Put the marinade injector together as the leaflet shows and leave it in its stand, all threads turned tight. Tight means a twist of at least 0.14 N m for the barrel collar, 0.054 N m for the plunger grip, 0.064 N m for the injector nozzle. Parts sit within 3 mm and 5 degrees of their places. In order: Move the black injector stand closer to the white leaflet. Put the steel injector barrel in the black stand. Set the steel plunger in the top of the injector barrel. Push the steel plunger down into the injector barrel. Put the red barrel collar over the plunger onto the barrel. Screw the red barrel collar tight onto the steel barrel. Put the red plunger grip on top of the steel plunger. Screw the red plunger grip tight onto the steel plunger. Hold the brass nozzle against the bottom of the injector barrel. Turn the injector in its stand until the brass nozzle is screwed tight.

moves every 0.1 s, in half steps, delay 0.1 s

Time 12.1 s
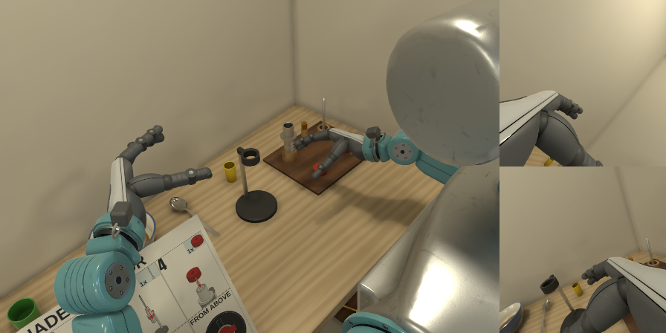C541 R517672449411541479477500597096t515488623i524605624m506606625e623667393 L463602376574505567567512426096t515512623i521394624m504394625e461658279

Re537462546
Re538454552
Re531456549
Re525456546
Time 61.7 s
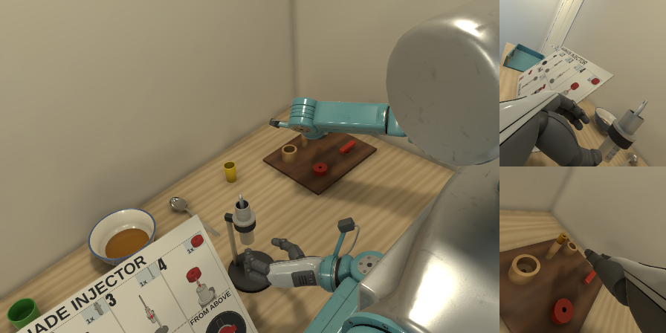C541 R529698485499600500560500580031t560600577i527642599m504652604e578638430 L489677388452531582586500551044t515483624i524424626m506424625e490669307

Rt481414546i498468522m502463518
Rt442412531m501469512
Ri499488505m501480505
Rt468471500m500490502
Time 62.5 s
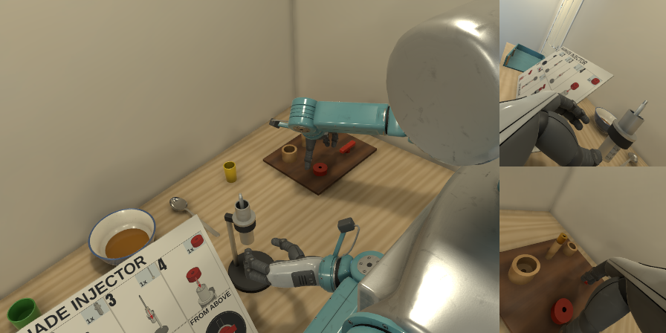C541 R529698485499600500560500580096t518491624i523600626m506605625e577639429 L489677389452531582586500550044t515483624i524424626m506424625e490669307

R500544500t498512500m500487500 L471510539496512500500e503504492
R499540502t500511500i501492499m500487500 L474510538498508499500e507502497
R499534502500500500500m500489500 L481510535500506500500e506500506
R502528501t500505500i500494500m500495500 L485512531e503496514
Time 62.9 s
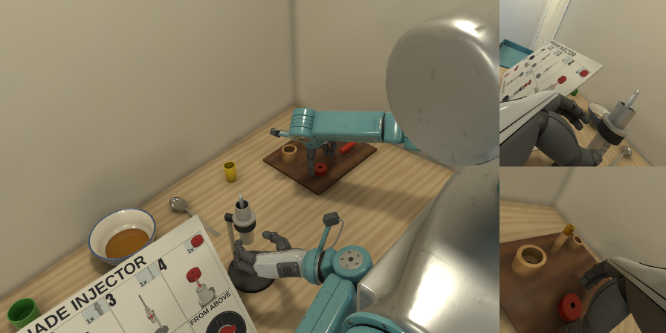C541 R529706485500600500560500580070t515505624i523591625m506591625e575641427 L484678396458533584589500545044t515483624i524424626m506424625e491670306

R500518500t500501500i500499500m500500501 L487510529
Rt500505500i500497500m500499500 L487508525
Rt500501500i500497500m500498500 L492506516
Rt500503500
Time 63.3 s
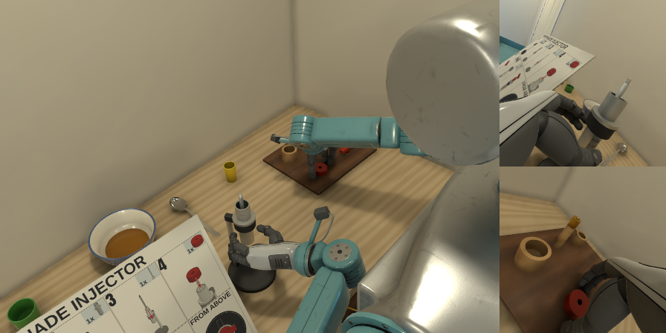C541 R529710485500600500560500580059t515511624i524585625m506585625e573641426 L481681403459533585590501543044t515483624i524424626m506424625e492669310

Rt500498500 L500500500
hold
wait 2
Rt500505500i500495500m500495500 Lt500495500i500506500m500505500
hold
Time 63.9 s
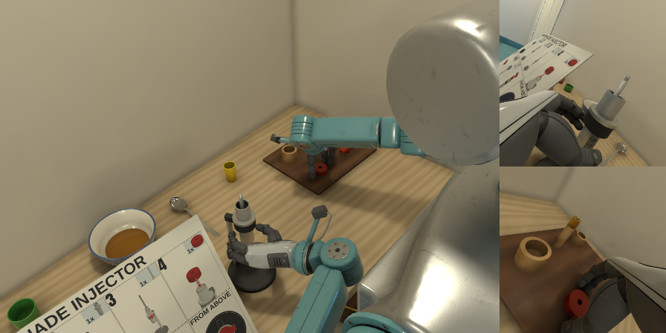C541 R529710485500600500560500580057t515511624i524582625m506583625e573641426 L481681403459533585590501543042t515482624i524425626m506425625e492669310

R501500503i500495500m500495500 Lt500495500i500506500m500505500
Rt500504500i500495500m500495500 Lt500496500i500506500m500505500
R500500500t500504500i500495500m500495500 Lt500496500i500506500m500505500
Rt500504500i500495500m500495500 Lt500496500i500506500m500505500
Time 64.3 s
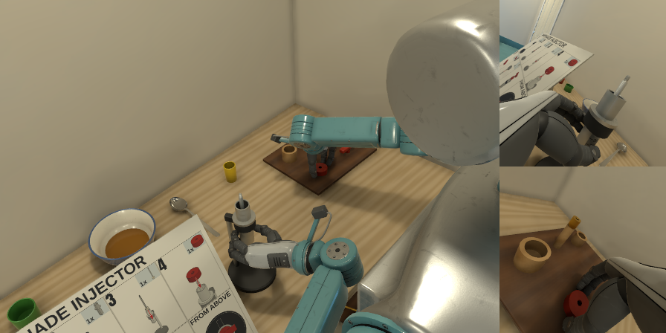C541 R529710485500600500560500580044t515517624i524576625m506576625e573641426 L480681403459533585590501543029t515476625i524433626m506432625e492669310

Rt500504500i500495500m500495500 Lt500495500i500501500m500505500
Rt500504500i500495500m500495500 Lt500499500i500503500m500501500
Rt500504500i500496500m500495500 Lt500494499i499505499m500502499
Rt499500500i500495500m500495500 Lt501489497i499508498m500504498
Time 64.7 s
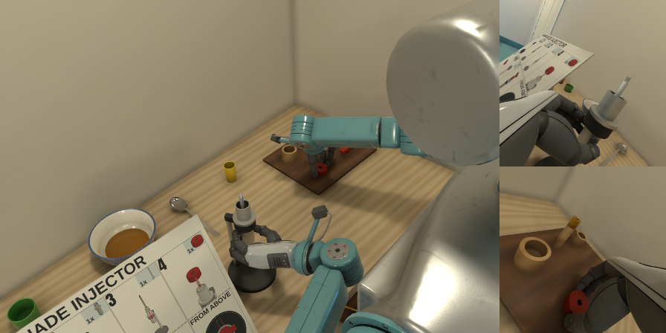C541 R529710485500600500560500580036t516520625i524570625m506571625e573641426 L480681403459533585590501543027t515476625i524434626m506433626e492669310

Rt500503500i500499500m500499500 Lt501486496i499508497m500506497
Rt500509498i500498499m500498498
Rt501515497i499497499m500496498 Lt501485497i499509498m500507498
Ri499495499m500495498
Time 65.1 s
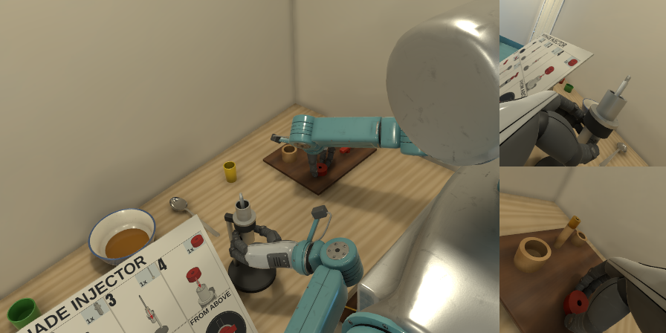C541 R529710485500600500560500580034t515522624i524570625m506570625e573641426 L480681403459533585590501543025t515475624i524435626m506434625e492669310

Rt501513498i499493499m500493499
Rm500493498
hold
hold
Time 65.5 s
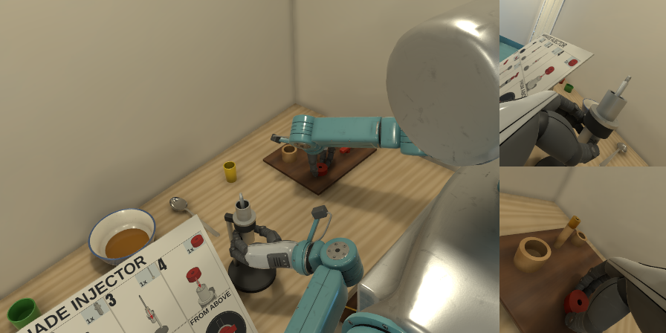C541 R529710485500600500560500580033t515522624i524570625m506570625e573641426 L480681403459533585590501543025t515475625i524435626m507435625e492669310

R498476499500488500500
R498450499500474500500
R499434497500456500500e573480534
R497432493500442500500
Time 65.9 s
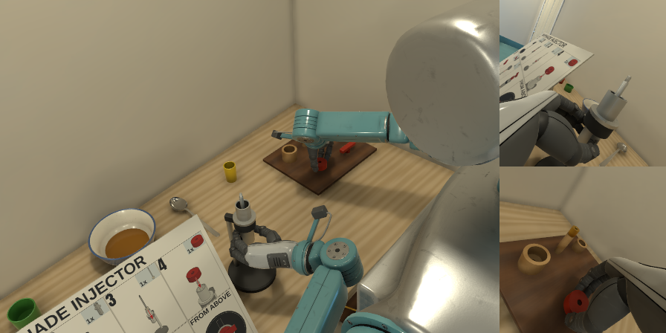C541 R529702485500600500545500589033t515522625i524569625m506570625e582640430 L480681403459533585590501543025t515475625i525435626m507435625e492669310

R495430490498436499500
R492432486498434499500
R490432482500434500500
R488434478500434500500
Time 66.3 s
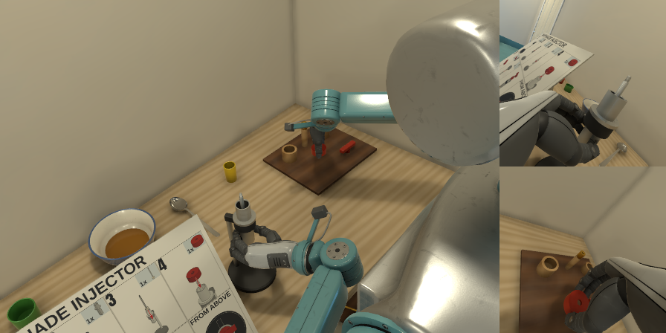C541 R527687482500600500499500600033t515522625i524569625m506570625e598634435 L480681403459533585590501543025t515475625i525435626m507435625e492669310

R484436473500434500500e550460514
R480438471500434500500
R480440468497434501500
R479442466497434501500
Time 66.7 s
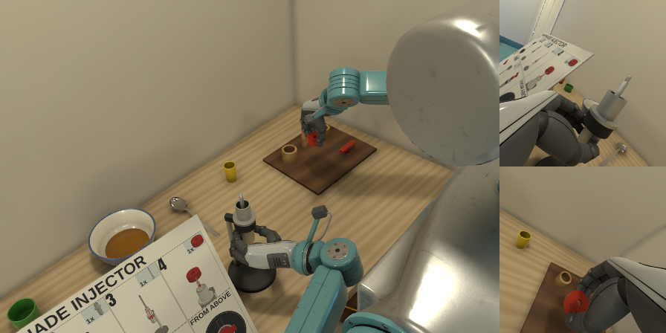C541 R524676477500600501458499591033t515522625i524569625m506570625e605628437 L480681403459533585590501543025t515475625i525435626m507435625e492669310

R478446460500434500500
R474450458500434500500
R472454454500434500500
R472456454500434500500
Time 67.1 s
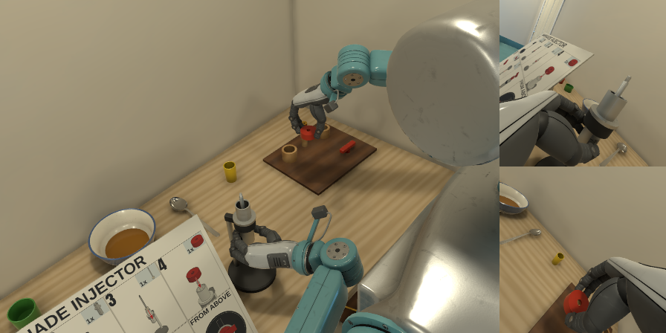C541 R518663467500600501417500556033t515522625i524569625m506570625e609621439 L480681403459533585590501543025t515475625i525435626m507435625e492669310

R471460452500434500500
R468462449497434501500
R467466447498434499500
R467468447500434500500
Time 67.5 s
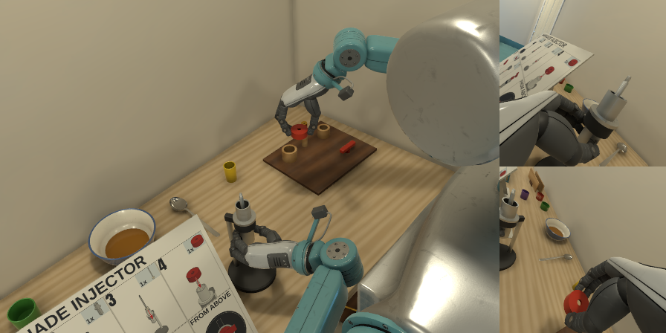C541 R511655456500600500401500511033t515522625i524569625m506570625e604619440 L480681403459533585590501543025t515475625i525435626m507435625e492669310

R466472444500434500500
R466474444500434500500
R465476443500434500500e438490502
R465480443500434500500
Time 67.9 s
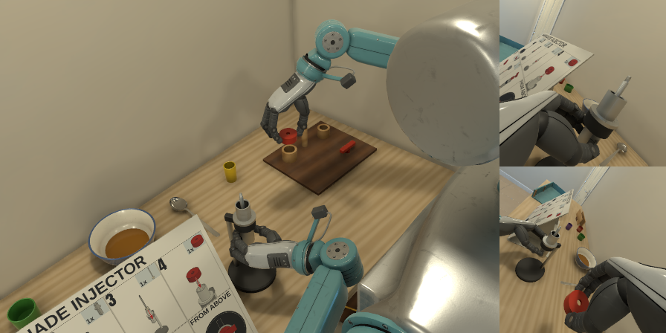C541 R504649444500600500407500463033t515522625i524569625m506570625e593618440 L480681403459533585590501543025t515474625i525435626m507435625e492669310

R465484443500434500500
R464486440500434500500
R464486440500434500500
R464490440500434500500
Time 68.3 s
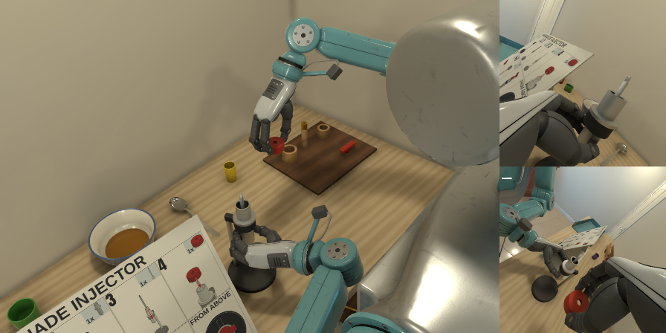C541 R497646431500600500435500424033t515522625i524569625m506570625e576617438 L480681403459533585590501543025t515475625i525435626m507435625e492669310

R464492440500434500500
R462496439500436500500 Lt502485496i498510497
R462498439500436500500
R462500439501434498500e411464447
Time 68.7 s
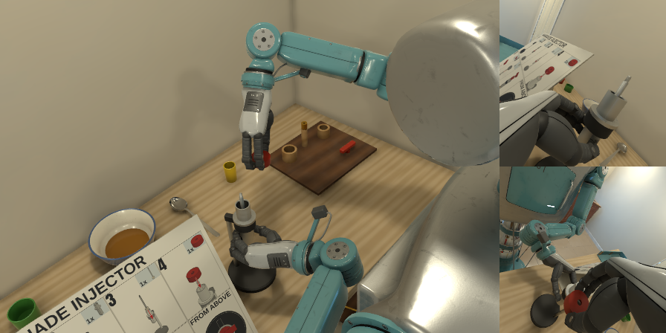C541 R490645420500600499471499404033t515522625i524569625m506570625e562614433 L480681403459533585590501543025t516474625i524435626m507435625e492669310

R464504440501434498500e413458439
R465506443502438501500e415460433
R471508452500448500500e429468432
R479508466500460500500e448472440
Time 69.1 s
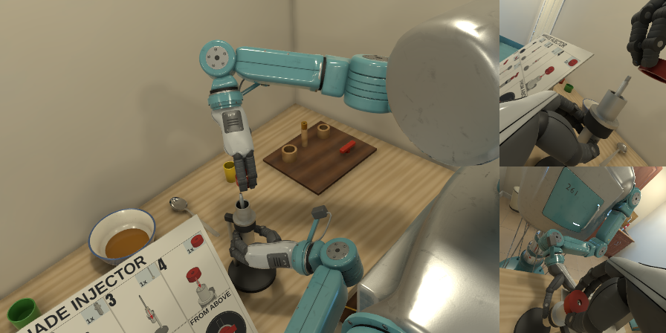C541 R482646407501600500522499402033t515522625i524569625m506570625e540605416 L480681403459533585590501543025t516475625i524435626m507435625e492669310

R487504483502478501500
R496500495
hold
hold
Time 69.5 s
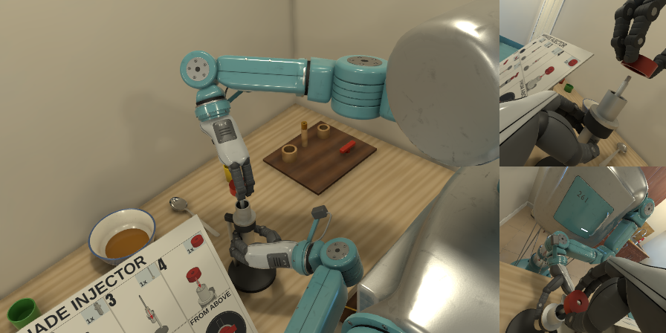C541 R480647404500600500531500405033t515522625i524569625m506570625e536603412 L480681403459533585590501543025t516475625i524435626m507435625e492669310

R498510499
R498520499499500497500
R500526500500500496500
R501526498t502513497e496504495
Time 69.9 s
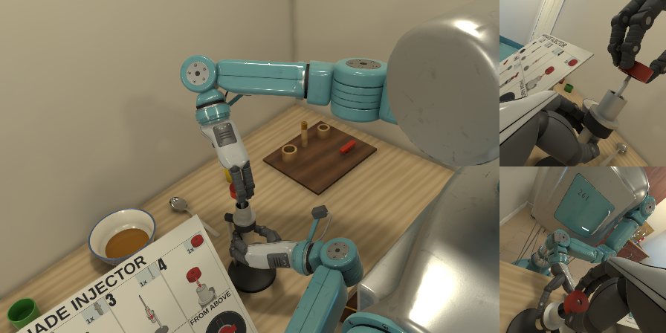C541 R480650404502600500531500405033t515522625i524569625m506570625e535604410 L480681403459533585590501543025t516475625i524435626m507435625e492669310

R500524500e504502500
R499522502e501504498
R500522500e500506500
R502522501
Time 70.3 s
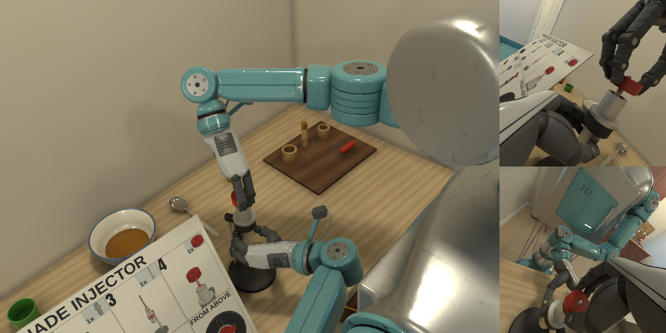C541 R480655404502600501531500405033t516522624i524570625m506570625e535605410 L480681403459533585590501543025t516475625i524435626m507435625e492669310

R501518503
R500516500
R500508500
hold
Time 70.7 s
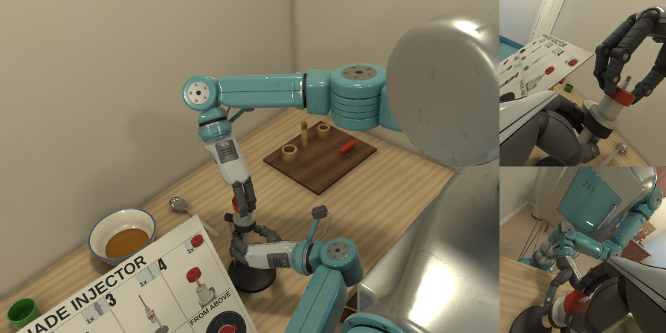C541 R480658404502600500531500405033t516522624i524570625m506569625e535607410 L480681403459533585590501543025t516475625i524435626m507435625e492669310

hold
R500502500500538500500
R499504502500576500500e581514590
R502502504499598502500
R502502501500610500500
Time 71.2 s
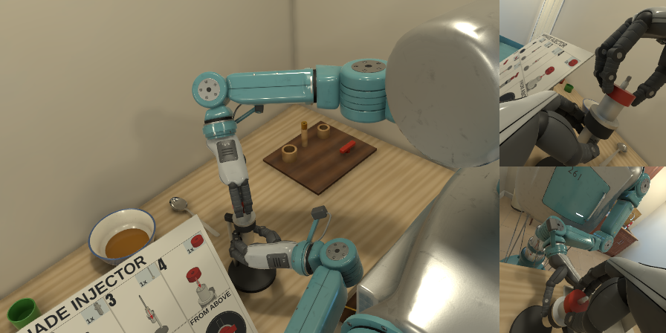C541 R480658405502600500497501400033t516522624i524570625m506570625e548609424 L480681403459533585590501543025t516474625i524435626m507435625e492669310

R502502501500612500500e604496571
R502502501499606502500
R502502501499600502500e568460538
R502502501499590502500
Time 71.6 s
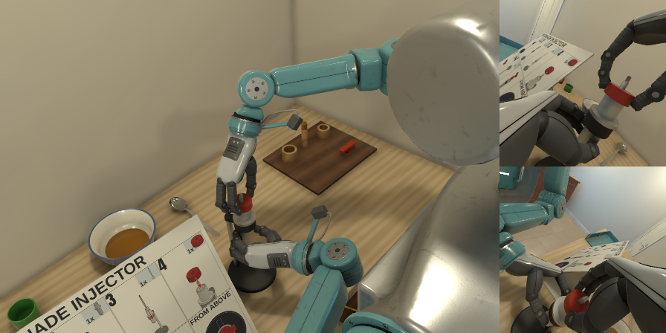C541 R480658405502600500428501431033t516522624i524570625m506570625e566605435 L480681403459533585590501543025t516474625i524435626m507435625e492669310

R502502501499582502500
R502502501499578502500
R502502501499580502500e502492501
R502502501500584500500
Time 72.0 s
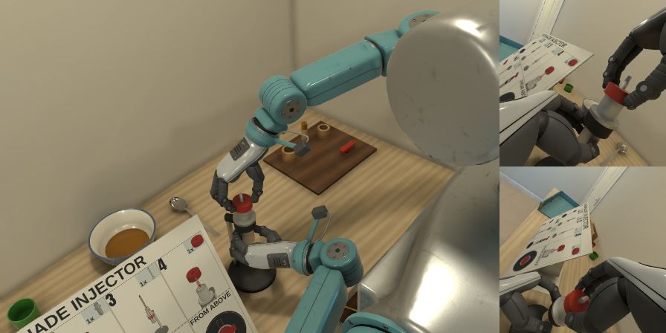C541 R480658405501600499401500483033t516522624i524570626m506570625e570598437 L480681403459533585590501543025t516475625i524435626m507435625e492669310

R502504501500592500500
R501502498500604500500t500512498i499492498m500494499
R501502498500614500500e429504463
R500502500500618500500
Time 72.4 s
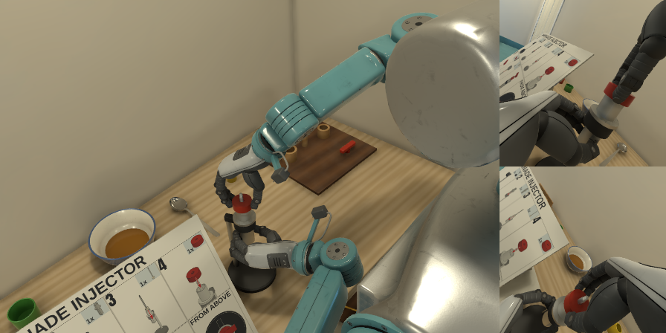C541 R480658405499600498414500551033t516522624i524570625m506570625e560599433 L480681403459533585590501543025t516474625i524435626m507435625e492669310

R502502501500618500500e414508442
R503502499501618498500
R503504499501618498500e419496429
R501504498501618498500e427484424
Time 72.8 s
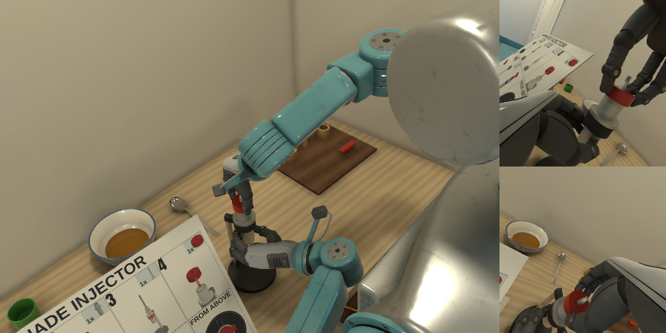C541 R480658405498600499471500596033t515521624i524569625m506569625e547601424 L480681403459533585590501543025t515474625i524435626m507435625e492668310

R501502498501600498500
R501502498500556500500
R503502499500518500500
Rt502514497i499494498
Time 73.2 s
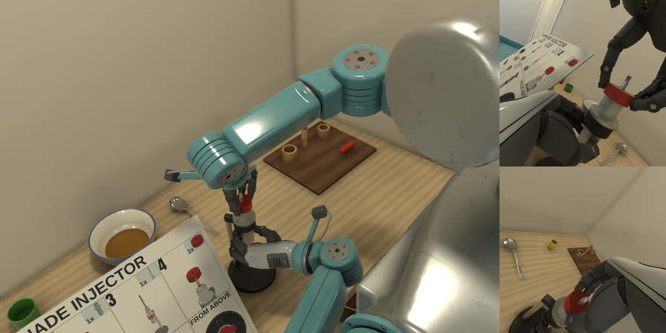C541 R480658405498600501538500593033t515521624i524569625m506569625e536601411 L480681403459533585590501543025t516474625i524435626m507435625e492669310

R501502498
Rt501508498i499496499m500497499
Rt500501500i500499500m500499500
R500502500500498500500t499499500i500500501m500501500
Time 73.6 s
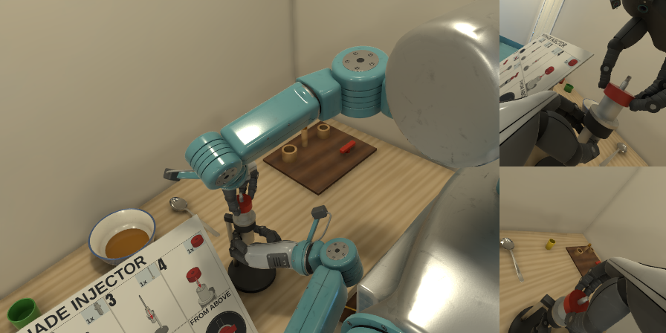C541 R480658405498600501538500593033t516521624i524570625m506570625e536601411 L480681403459533585590501543025t516474625i524435626m507435625e492669310

Rt499498500i500501500m500501500
R500500500500480500500t499498500i500502500m500502500e508484510
R500500500500436500500t500497500i500502500m500503500e529454532
R502498501500400500500t500496500i500506500m500507500
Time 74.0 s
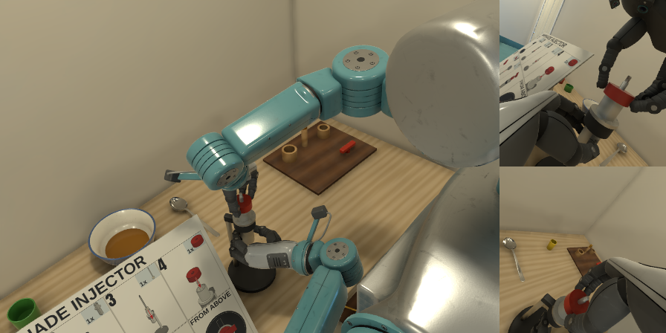C541 R480658405498600501527500596038t515519624i524572625m506572626e538596414 L480681403459533585590501543025t516475625i524435626m507435625e492669310

R502498501498386499500t500498500
R499498502498384499500i499504500m500503500
R499498502498382499500
R500498500499382502500e586492558
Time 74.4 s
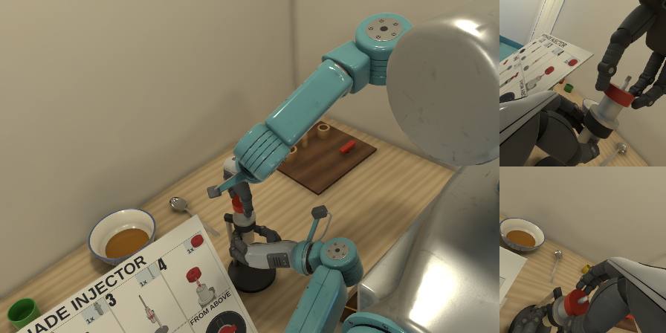C541 R480658405499600499447500585046t515516624i524577625m506578626e554592428 L480681403459533585590501543025t516475625i524435626m507435625e492669310

R500498500499382502500
R500498500499388502500
R499500502497404501500
R498500503498420499500
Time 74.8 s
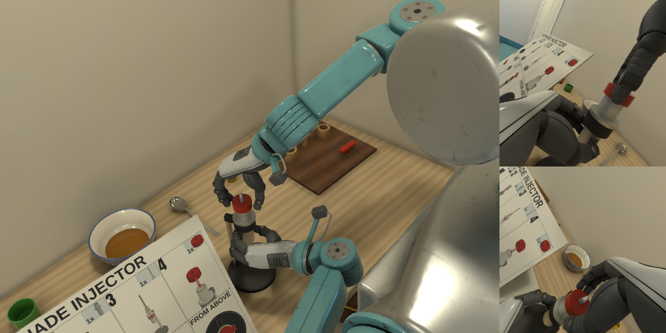C541 R480658404500600499402500518046t515516624i524577625m506577626e568592436 L480681403459533585590501543025t516474625i524435626m507435625e492669310

R499500502500426500500
R499498502499426502500
R499498502499428502500e496550502
R499500502500426500500
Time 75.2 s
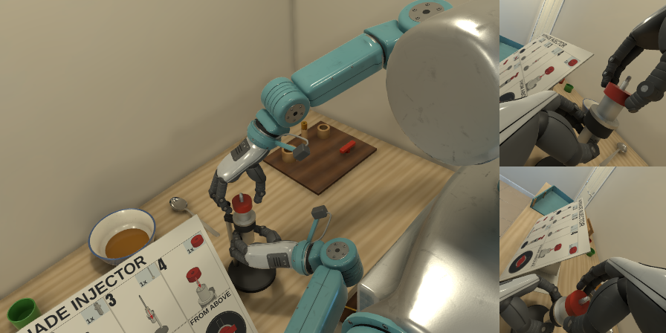C541 R480658405501600498406500465046t515516624i524577625m506577626e569597437 L480681403459533585590501543025t516474625i524435626m507435625e492669310

R500502500500418500500
R501500498500408500500
R501502498500398500500
R498500499502388501500
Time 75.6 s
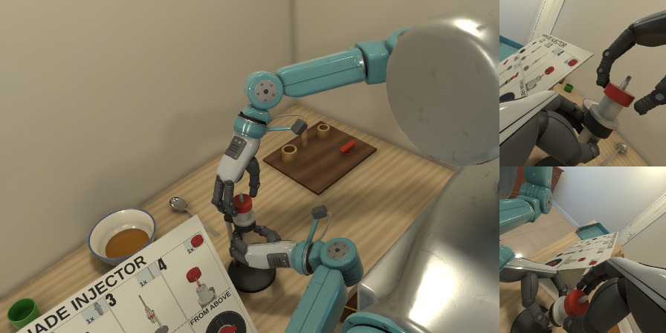C541 R480658405502600499444500417046t515516624i524577625m506577626e558607431 L480681403459533585590501543025t516474625i524435626m507435625e492669310

R499500497502390501500
R501500498500400500500
R500500500503410499500
R500500500503440499500
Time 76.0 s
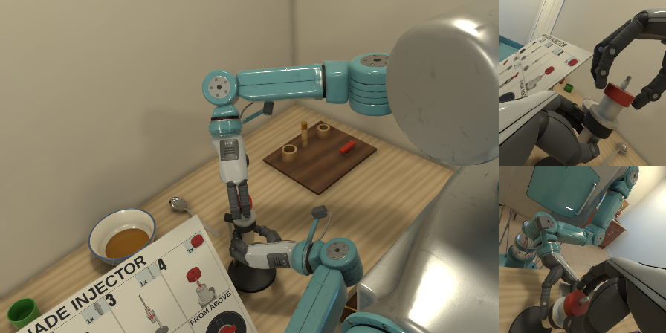C541 R480658404502600499516498401046t515516624i524577625m506577626e538607413 L480681403459533585590501543025t516474625i524435626m507435625e492669310

R500498500503474499500
R502500504
R501500503
hold
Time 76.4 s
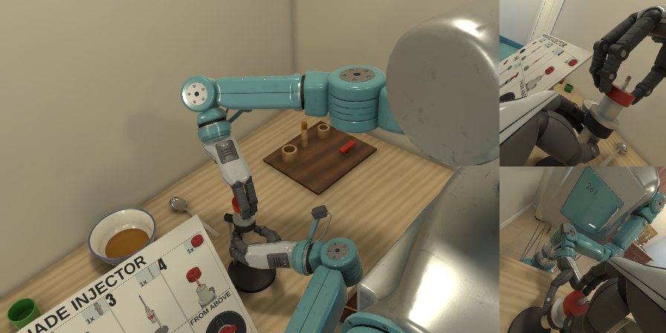C541 R480658404502600500535499406046t515516624i524577625m506577626e534607408 L480681403459533585590501543025t516475625i524435626m507435625e492669310

hold
Rt500505500i500495500m500495500
R499498502502502501500t500506500
Ri500495500m500494500
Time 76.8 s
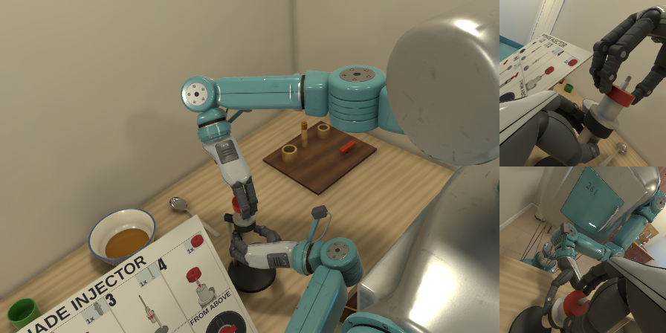C541 R480658404502600500534500406042t515518624i524575625m506575626e534606409 L480681403459533585590501543025t516475625i524435626m507435625e492669310

R500500500500502500500t500499500i500495500m500494500
Rt500499500i500495500m500494500
R500500500500502500500t500499500i500498500m500500499
R501500503500502500500t500507499m500499499
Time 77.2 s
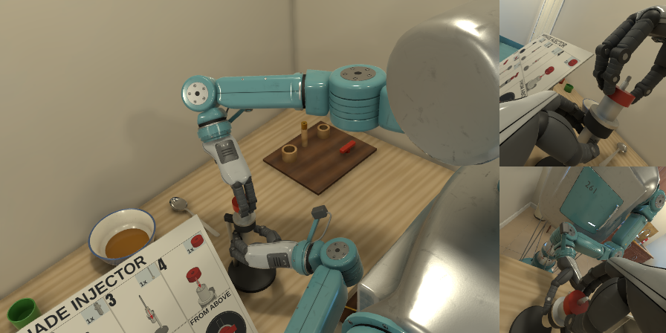C541 R480658404502600501533500406036t515519625i524570626m506569626e535606409 L480681403459533585590501543025t516475625i524435626m507435625e492669310

R501500503500508500500t501513498i500498499m500497498
R499502502500538500500t501515497i499495498m500493498e541500551
R500500500500570500500i499493498
R502500501500592500500m499492498
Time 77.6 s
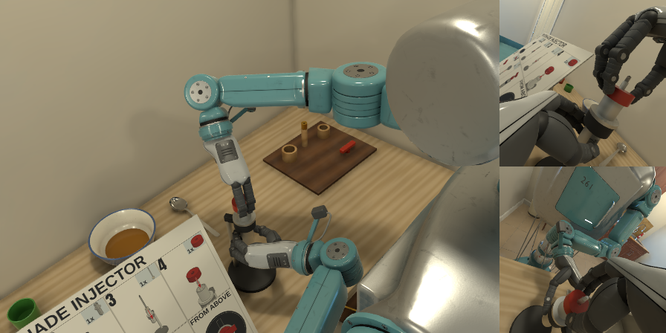C541 R480658405502600501515501401033t515522624i524571625m507570625e542607418 L480681403459533585590501543025t516475625i524435626m507435625e492669310

R502500501500608500500e605502589
R502500501499612502500
R502500501499608502500e590476556
R500500500499600502500e567454537
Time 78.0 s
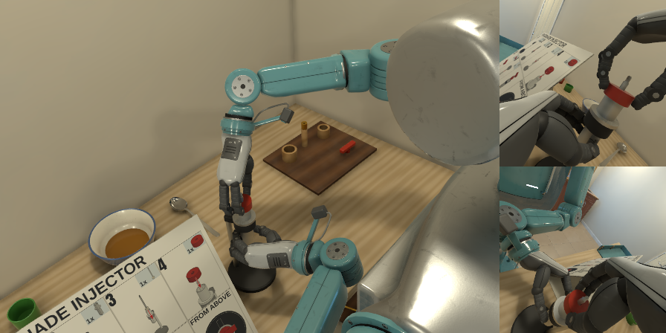C541 R480658405502600500443501418033t515522624i524570625m506570625e562605434 L480681403459533585590501543025t516474625i524435626m507435625e492669310

R500500500498588503500
R500498500498578503500e527444510
R500500500497572501500
R502500501498572499500e501474498
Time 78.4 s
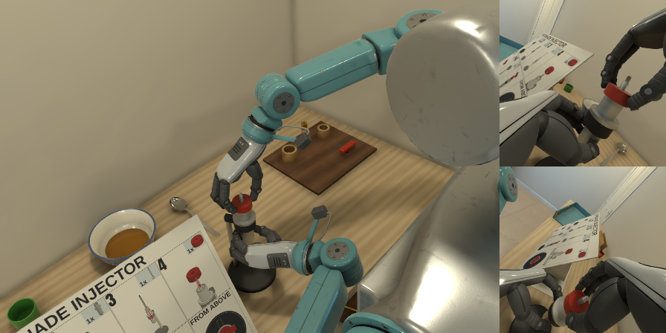C541 R480658405501600499406500466033t515522624i524570625m506570625e569594436 L480681403459533585590501543025t516474625i524435626m507435625e492669310

R500500500498574499500e496514500
R499500502500578500500 Li499509497m499506498
R502500501500588500500
R500500500500604500500
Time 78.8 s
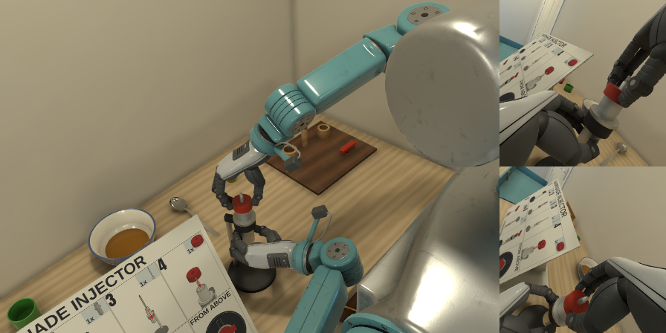C541 R480658405500600498402501520033t515522624i524570625m506570625e566595435 L480681403459533585590501543025t515474625i524435626m506434625e492669310

R499500502500616500500
R499500502502618501500e415504447
R500500500502618501500
R500500500500620500500
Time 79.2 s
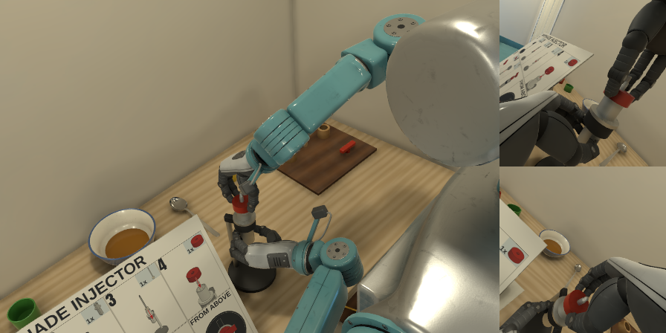C541 R480658405498600499447500585033t515522624i524570625m506570625e550597426 L480681403459533585590501543025t515474625i524435626m506434625e492668310

R501500498500620500500e422510428
R501500498501618498500
R501498498501588498500
R503500499500542500500
